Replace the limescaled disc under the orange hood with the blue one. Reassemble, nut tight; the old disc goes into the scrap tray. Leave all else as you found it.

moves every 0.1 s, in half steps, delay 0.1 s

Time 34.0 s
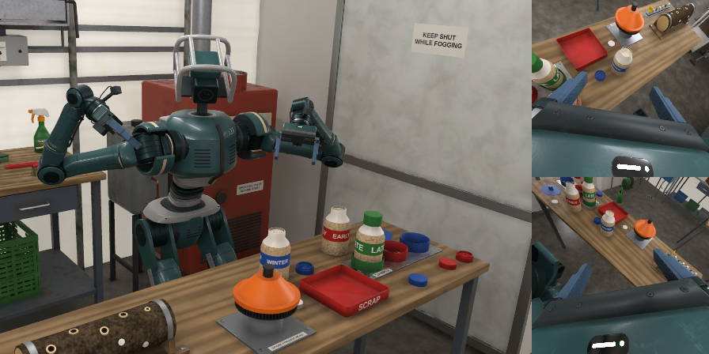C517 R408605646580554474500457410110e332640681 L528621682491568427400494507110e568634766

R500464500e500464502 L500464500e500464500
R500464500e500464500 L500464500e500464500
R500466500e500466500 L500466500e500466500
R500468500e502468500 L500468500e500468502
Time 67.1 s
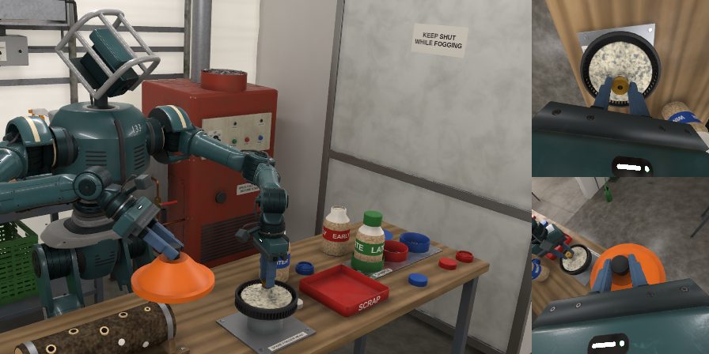C517 R463624509580560491489500401028e346610522 L510669565500600499452501588029e499616640

L499498504503386503500
L499498504503386503500
L499498504503386503500
L499498504503386503500
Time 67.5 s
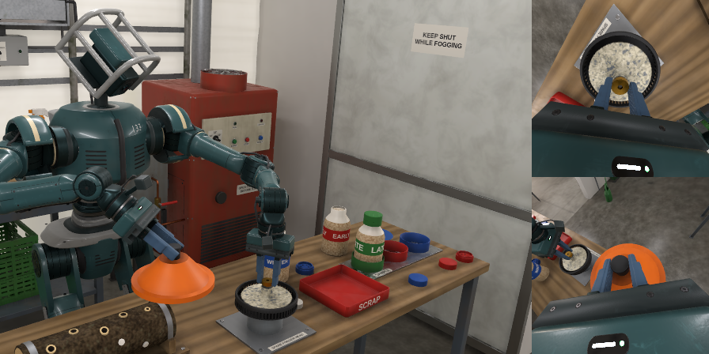C517 R463624508580560491489500401028e346610522 L511669565501600499403501523029e498618640

L499498504501386504500
L497498505501386504500
L497498505501386504500
L497498503501386504500
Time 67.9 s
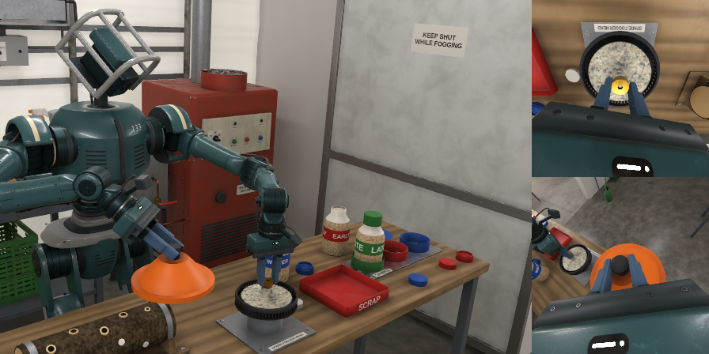C517 R463624508580560491489500401028e346610522 L511669565501600499413501452029e498620639

L497498503501386504500
L497498503501386504500e495514497
L497498503501386504500
L497498503501386504500
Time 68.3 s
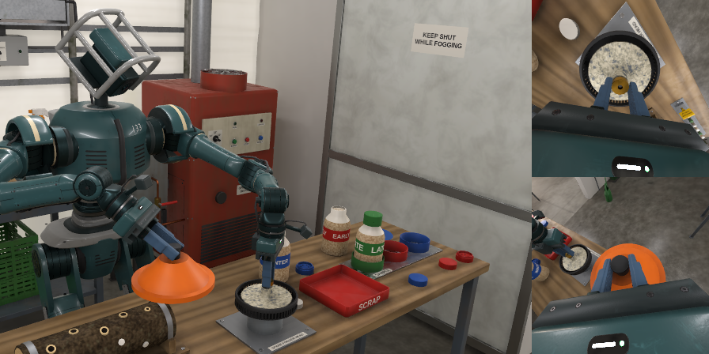C517 R463624509580560491489500401028e346610522 L511669565501600500477500403029e497622639

L497498503501388504500
L497498503501388504500
L498498501501386504500
L498498501503386503500
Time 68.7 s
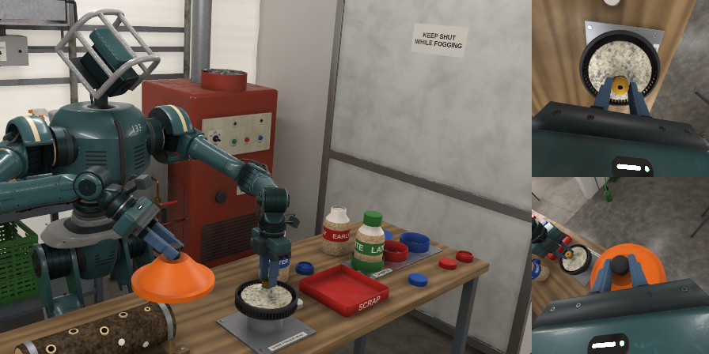C517 R463624509580560491489500401028e346610522 L511669565500600499565499424029e496624639

L498498501503412503500
L498498501501456502500e494510495
hold
hold
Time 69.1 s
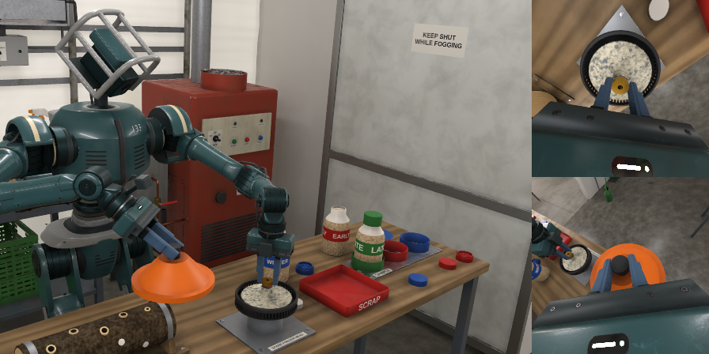C517 R463624509580560491489500401028e346610522 L510669565501600500597500474029e495627638

hold
L500498500501500502510
hold
hold
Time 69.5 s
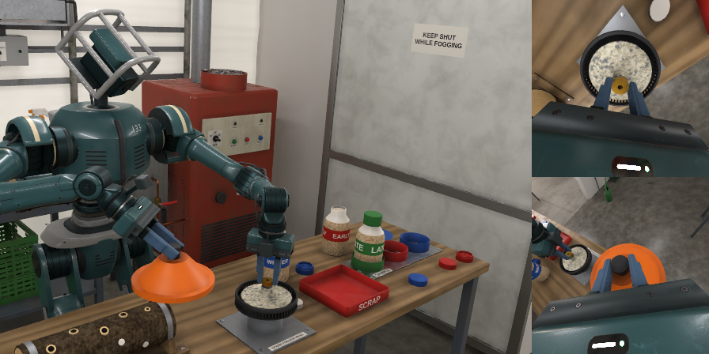C517 R463624509580560491489500401028e346610522 L510669565500600500597500476033e495627638

hold
L498500501500526500500
L498500501498570499500
L500500500498600499500
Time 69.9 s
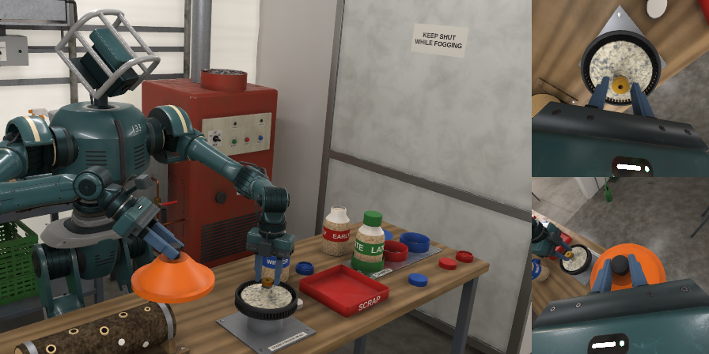C517 R463624509580560491489500401028e346610522 L510669565500600500593500463039e495626638

L502500499499610498500
L502500499499614498500
L500500500499614498500
L498500501499614498500
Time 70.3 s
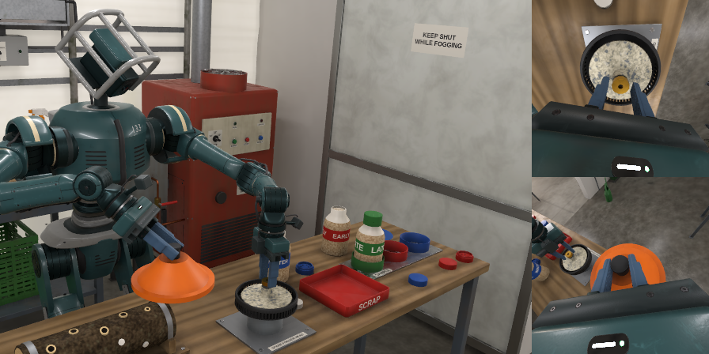C517 R463624509580560491489500401028e346610522 L511669565500600500536500407039e496624638

L498500501499614498500
L500500500498612499500
L500500500498612499500
L500500500499614498500
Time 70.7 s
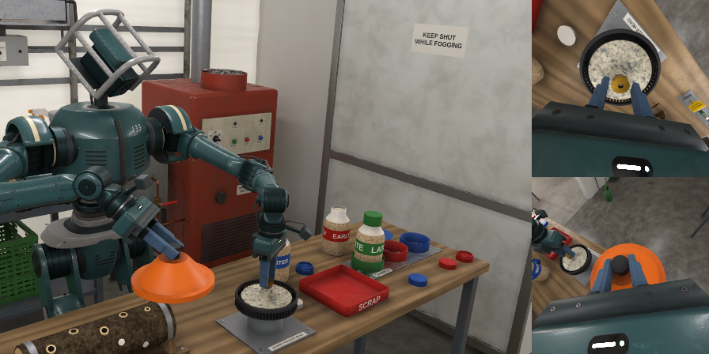C517 R463624509580560491489500401028e346610522 L510669565500600500465500406039e497621639

L500500500499614498500
L500500500499614498500
L500500500499614498500
L500500500499614498500
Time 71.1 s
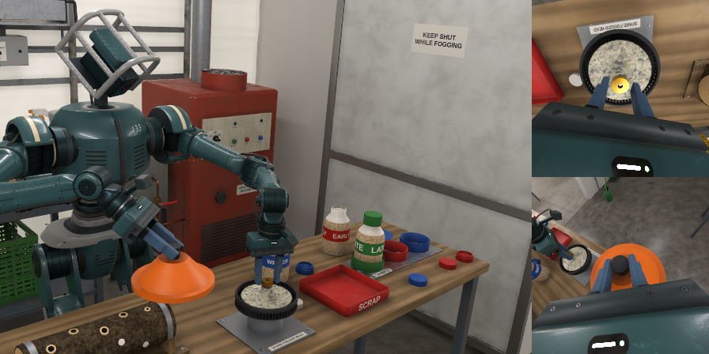C517 R463624509580560491489500401028e346610522 L510669565500600500404500474039e498619639

L500500500498612501500
L500500500498612501500
L500500500499614498500
L500500500499614498500
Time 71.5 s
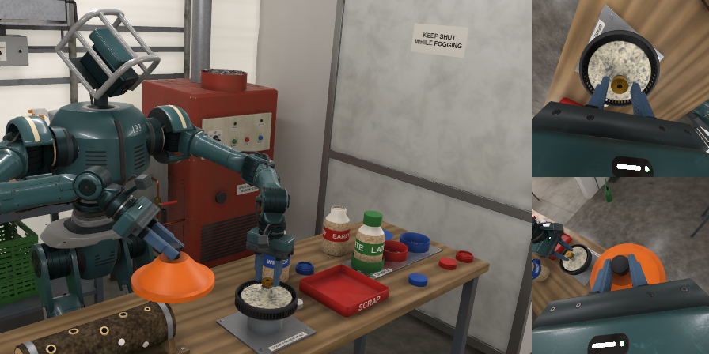C517 R463624509580560491489500401028e346610522 L510669565500600500416500554039e499617640

L498500501499614498500
L500500500498614499500
L500500500498612499500
L500500500499612498500
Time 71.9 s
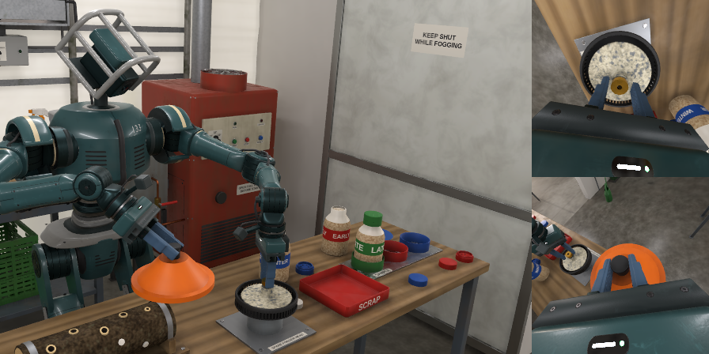C517 R463624509580560491489500401028e346610522 L510669565500600500484500599039e499616640

L500500500499614498500
L500500500499614498500
L500500500499614498500
L500500500500588500500
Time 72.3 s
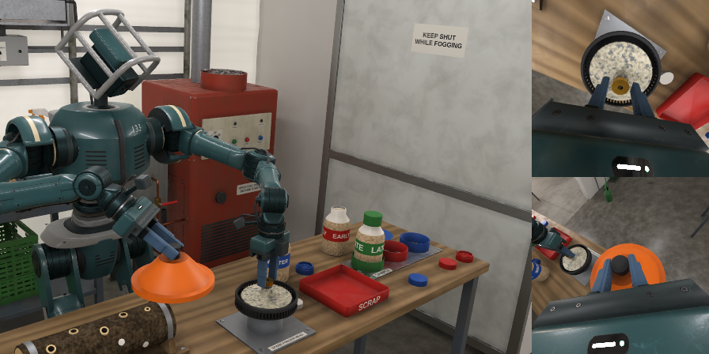C517 R463624509580560491489500401028e346610522 L510669565500600500562500578039e499614640

L500500500500544500500
hold
hold
L500500500500498500461
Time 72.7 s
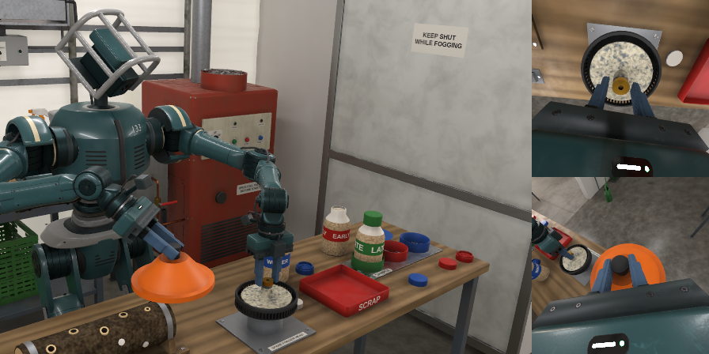C517 R463624509580560491489500401028e346610522 L510669565500600500583500556039e499614640

hold
L500500500500500500500
hold
hold
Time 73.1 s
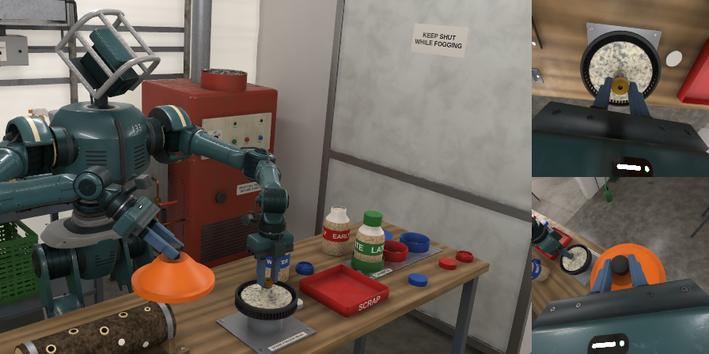C517 R463624509580560491489500401028e346610522 L511669565500600500583500556029e499614640

hold
L498500499500476500500
L498500499501430502500
L498498499501398502500e497512497
L498498499501388502500
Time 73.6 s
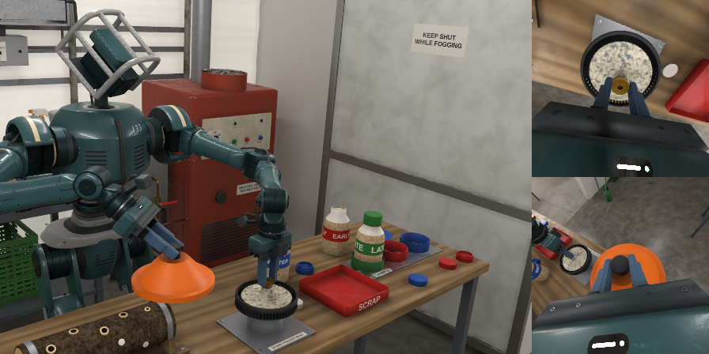C517 R463624509580560491489500401028e346610522 L511669565500600500560500580029e499614640

L500498500501386502500
L500498500501386502500
L500498500501386502500
L500498500501386502500
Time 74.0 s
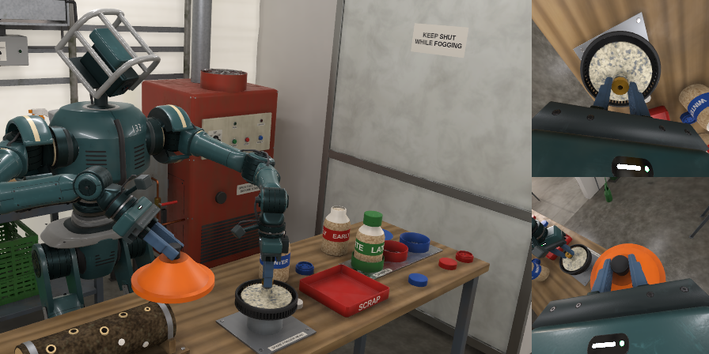C517 R463624509580560491489500401028e346610522 L510669565500600500491500600029e499616639

L499498502501388502500
L499498502501386504500
L499498502501386504500
L499498502503386503500
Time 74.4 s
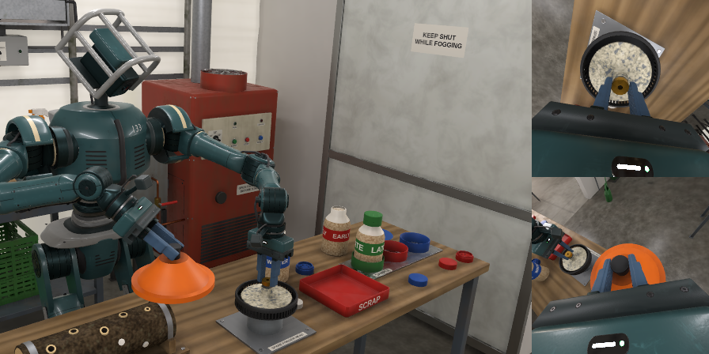C517 R463624508580560491489500401028e346610522 L510669565500600499420501560029e499617640

L499498502503386503500
L499498502501388504500
L497498503501386504500e496514499
L497498503501386504500
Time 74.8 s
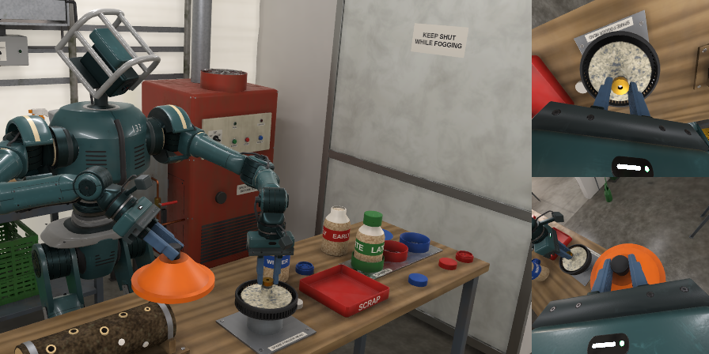C517 R463624509580560491489500401028e346610522 L511669565501600500404501471029e498618639

L497498503501386504500
L497498503501386504500
L497498503501386504500
L497498503499386504500
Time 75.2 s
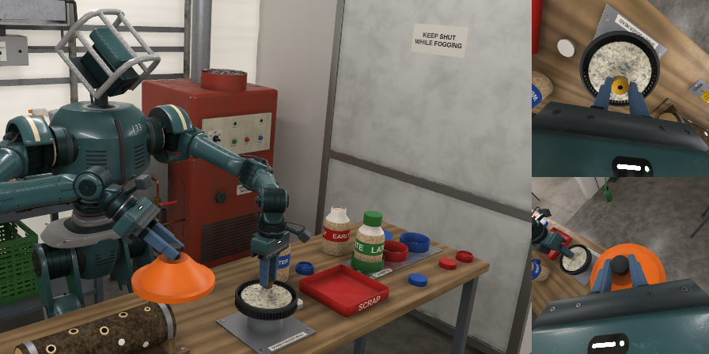C517 R463624509580560491489500401028e346610522 L511669565501600500458501409029e497621639

L496498501499386504500
L496498501501386504500
L496498501501388504500
L496498501501386502500
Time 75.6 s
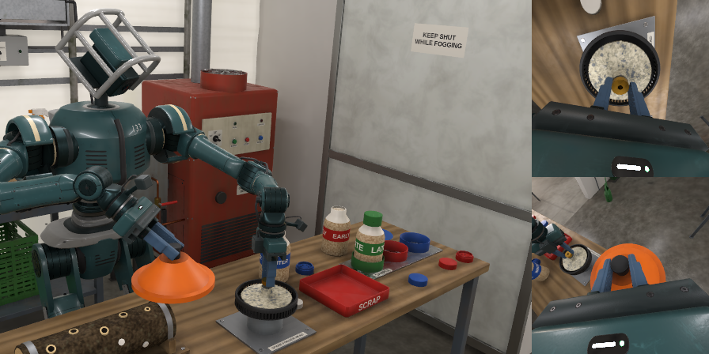C517 R463624509580560491489500401028e346610522 L511669565500600500529500404029e497623639

L498498501501386502500e492518494
L498498501501386504500
L498498501501412504500
L498498501501456502500
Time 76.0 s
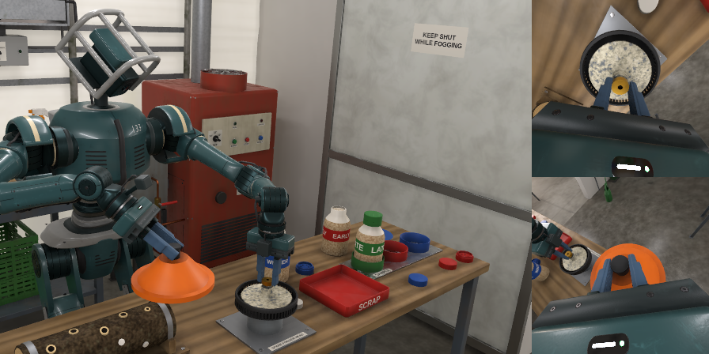C517 R463624509580560491489500401028e346610522 L510669565501600500594499465029e495626638

L498498501501488502500
hold
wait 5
L498498501501500502510
L498498501501500502509
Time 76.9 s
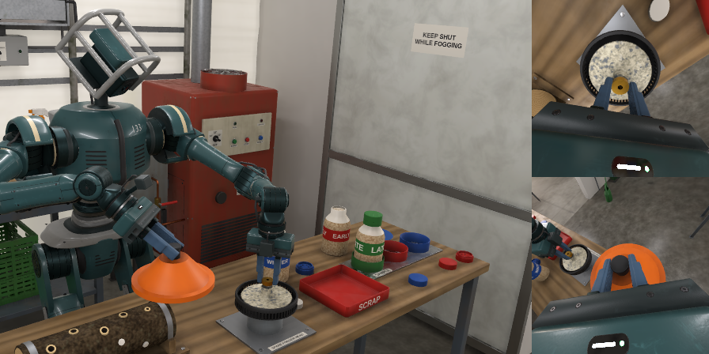C517 R463624509580560491489500401028e346610522 L510669565501600500597499476029e495627638

hold
L500500500
L500500500500524500500
L500500500499570498500
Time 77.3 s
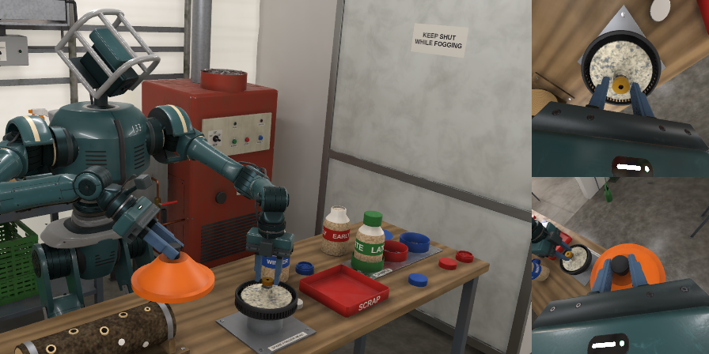C517 R463624509580560491489500401028e346610522 L510669565500600500597500476038e495626638

L500500500498602499500
L500500500498612499500
L501500502499612498500
L500500500499612498500
